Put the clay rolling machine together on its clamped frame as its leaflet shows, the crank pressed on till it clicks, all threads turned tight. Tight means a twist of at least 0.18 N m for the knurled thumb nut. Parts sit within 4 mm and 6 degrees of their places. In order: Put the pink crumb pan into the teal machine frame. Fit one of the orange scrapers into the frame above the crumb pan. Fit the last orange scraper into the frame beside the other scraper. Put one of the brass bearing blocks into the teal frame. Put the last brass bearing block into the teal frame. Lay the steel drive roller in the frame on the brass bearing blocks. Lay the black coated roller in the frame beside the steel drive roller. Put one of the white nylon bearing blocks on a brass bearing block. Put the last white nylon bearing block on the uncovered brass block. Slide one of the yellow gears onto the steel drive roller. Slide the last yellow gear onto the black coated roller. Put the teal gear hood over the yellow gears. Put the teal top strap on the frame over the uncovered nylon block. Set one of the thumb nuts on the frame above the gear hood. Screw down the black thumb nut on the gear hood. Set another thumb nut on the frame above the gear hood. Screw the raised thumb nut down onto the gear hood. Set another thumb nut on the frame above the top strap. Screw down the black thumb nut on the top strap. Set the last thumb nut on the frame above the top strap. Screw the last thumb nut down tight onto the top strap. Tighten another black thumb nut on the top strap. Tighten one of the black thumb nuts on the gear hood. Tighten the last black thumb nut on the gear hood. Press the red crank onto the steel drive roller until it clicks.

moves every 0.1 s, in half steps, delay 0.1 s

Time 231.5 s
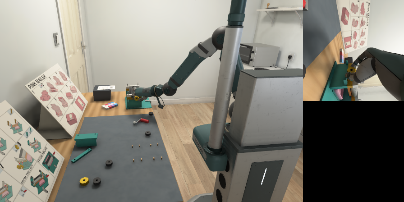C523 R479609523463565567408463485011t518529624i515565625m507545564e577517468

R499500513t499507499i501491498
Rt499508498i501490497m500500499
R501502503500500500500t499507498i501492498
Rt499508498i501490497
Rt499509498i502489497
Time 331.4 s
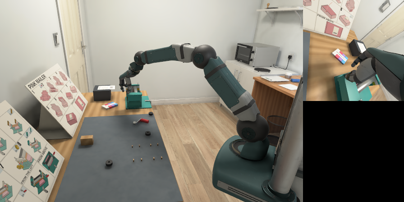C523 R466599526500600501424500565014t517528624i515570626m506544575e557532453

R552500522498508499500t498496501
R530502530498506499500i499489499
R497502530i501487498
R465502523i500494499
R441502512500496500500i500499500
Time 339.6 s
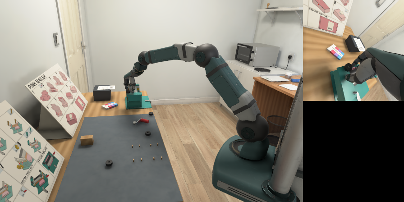C523 R468600531500600500426500567018t515523625i515570625m506543574e557534456

hold
hold
R500500500
hold
hold
R502500501
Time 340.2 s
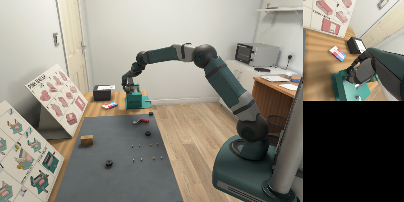C523 R466600529500600500425500566020t515522625i515571625m506543574e556534455

hold
R502486501
R500462500
R500444500
R500440500
R500454500
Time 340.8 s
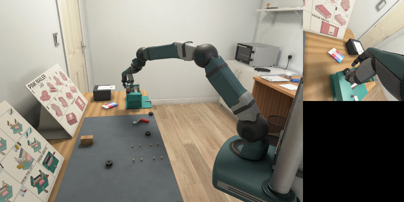C523 R466593529500600500425500566020t515522625i515571625m506543574e557533455

R500478500
R500494500
hold
hold
B500500504
B498500514
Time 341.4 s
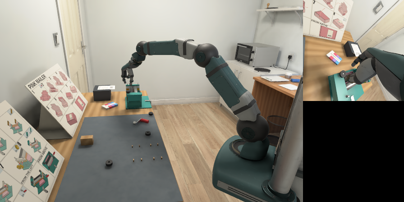C523 R466587529500600500425500566020t515522625i515571625m506543574e557533455

B496500528
R499500497 B494500543
R499500497 B493500555
R499500497 B492499565
B491499571
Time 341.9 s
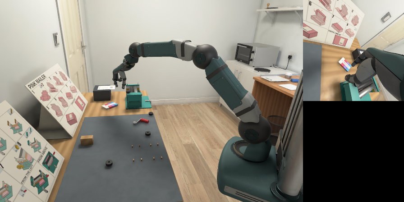C523 R455587510500600500418500557020t515522625i515571625m506543574e554533447

B490499574
B490499573
R500500500 B490499571
B491499564
B493500554
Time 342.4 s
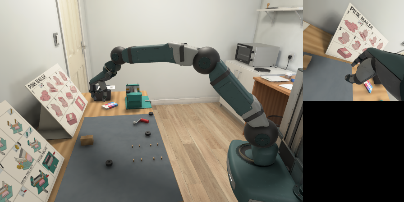C523 R438587462500600500405500533020t515522625i515571625m506543574e550533427

B495500542
R499500502 B496500529
R501500503 B498500515
R500500504
hold
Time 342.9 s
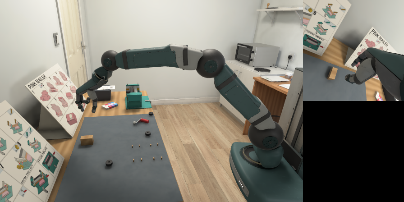C523 R435587436500600500402500519020t515522625i515571625m506543574e551533417

R500500500
hold
hold
hold
R517500459500494500500t500495500i500505500
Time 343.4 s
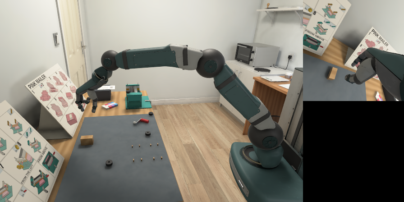C523 R434587436500600500402500519020t515522625i515571625m506543574e550533417

R534502419499488502500
R546502402501486503500
R547512409501486503500
R545538422500488500500
R545562433500490500500
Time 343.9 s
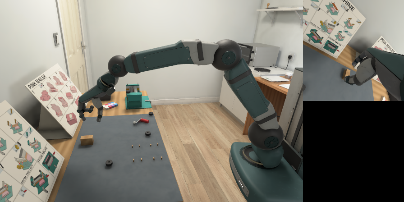C523 R444589417498600500400498508027t515518625i515576625m506543574e560525411

R545576442500490500500
R549574443499490502500
R559564439499490502500
R563550441500490500500
R544530459500492500500
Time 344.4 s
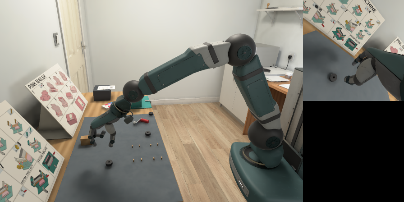C523 R458607401497600500400497499027t515518625i515576625m506543574e568520406

R518514480
hold
R502500496
hold
hold
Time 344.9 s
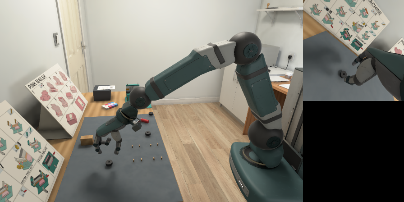C523 R462610397497600500400497496027t515518625i515576625m506543574e571518405

hold
R500526500
R500548500
R499548502
R500534500
R502528501
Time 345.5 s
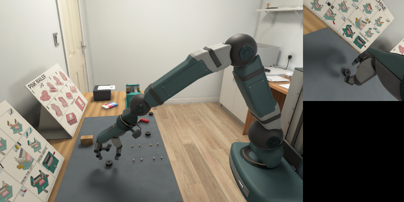C523 R462617397497600500400497497027t515518625i515576625m506543574e568520405

R500526500
R500516500
R500506500
hold
Rt500508500i500494500
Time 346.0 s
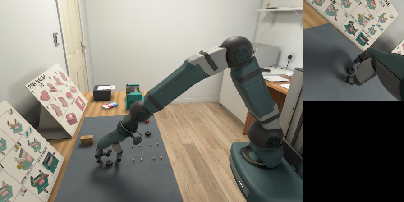C523 R462622397497600500400497497027t515518625i515576625m506543574e565521404

Rt500514500i500488500
Rt500514500
Rt500508500i500488500
Rt500504500i500495500
Rt500503499i500496499
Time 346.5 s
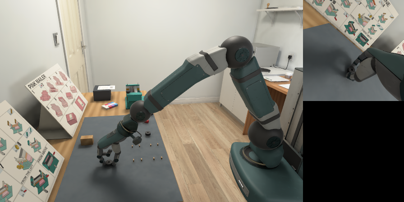C523 R462622397497600500400497497010t515529625i515565626m506543574e565521404

Rt501510497i501492497m500500497
Rt501516494i502487495
Ri502486495m500500497
Rt501517495i502484495m500500497
Ri503484495m500500497
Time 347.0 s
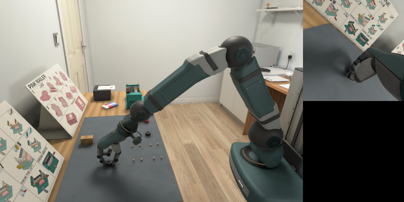C523 R462622397497600500400497497008t515531624i515564625m506544571e565521404

Rm500500497
Rm500500497
R500494500
R500472500t502516495m500500497
R500448500
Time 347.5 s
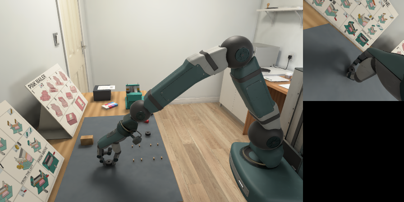C523 R462621397497600500400497497008t515531624i516564625m507544567e566521404

R500436500m500500497
R500432500
R500422500
R500412500m500501498
R500406500
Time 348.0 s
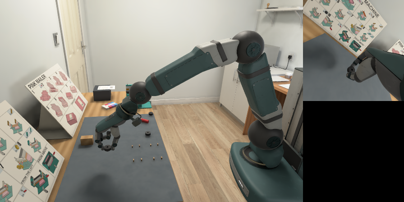C523 R462600397497600500400497497008t515531624i516564625m507544564e575517405

R500410500
R500438500
R500470500
hold
R498498499
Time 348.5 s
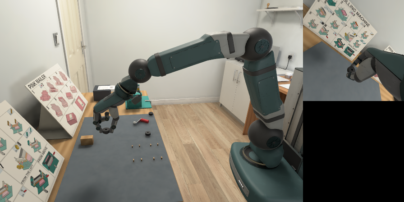C523 R462587397497600500400497497008t515531624i516564625m507545562e579515405

hold
hold
hold
R490500544500508500500
R481500588500518500500
R478502609500520500500
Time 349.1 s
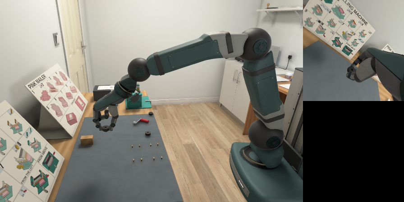C523 R461587403497600500400497501008t515531624i516564625m507545562e578516406

R479500607500520500500
R482500609500520500500
R485500612500520500500
R491500613500518500500
R497498611502518501500
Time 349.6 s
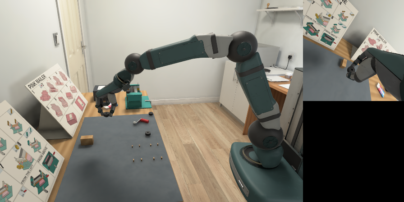C523 R456587431497600500402497519008t515531624i516564625m507545562e572518412

R501500611502518501500
R505500613500520500500
R507500612500520500500t503516495
R512500612500518500500
R519500610502518501500
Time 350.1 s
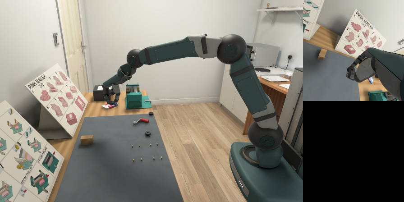C523 R456587460498600500407498536008t515531624i516564625m507545562e568521420

R523500610502518501500
R527498608500518500500
R529500608500518500500
R534502606500518500500
R537500606500518500500
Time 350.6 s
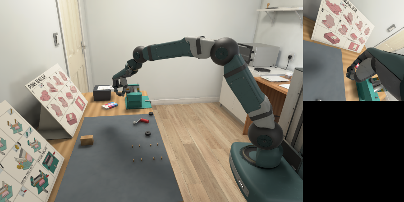C523 R463587490498600501415498553009t516531624i516564625m507545562e566526431

R542498604500518500500
R547498602502518501500
R551500599502516501500
R554500596501516498500
R554500596500518500500
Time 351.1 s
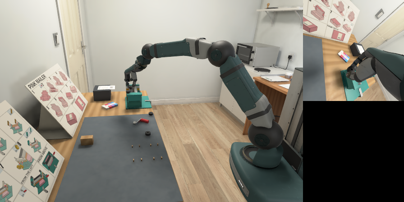C523 R474587514498600502424498565009t516531624i516564625m507545562e567528439

R552504593500516500500
R539526567500512500500
R523546540
R512538517502502501500
R506520507
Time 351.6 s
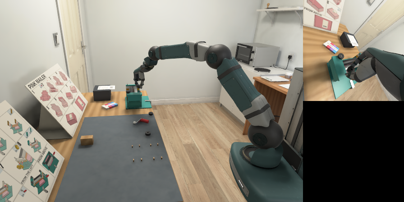C523 R483593531499600501431498573009t516531624i516564625m507545562e567533448

hold
R500504500
hold
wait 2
R502502501
R503506499499498497500
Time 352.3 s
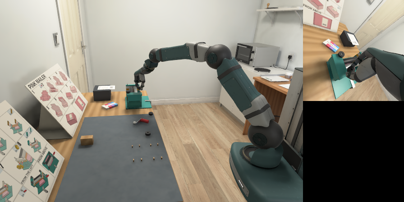C523 R484595531498600502431497573009t516531624i516564625m507545562e568533448

R503510499
R500512500500500500500
R500510500
R500508500
R500506500
